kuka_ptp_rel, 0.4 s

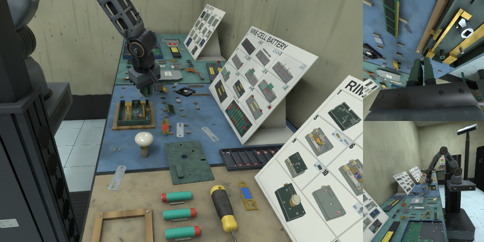R joints 91 25 123 32 34 28, 111 -379 865, 30 -3 -95, -53 82 -20, 8. Torso joints 479. Base. Camera -700 -377 1225, 85 -14 -51, -14 -99 4

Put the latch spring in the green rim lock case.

PTP_REL {A1 10.98, A2 1.03, A3 -1.39, A4 -2.30, A5 5.59, A6 16.99}
GRIP(0.0)
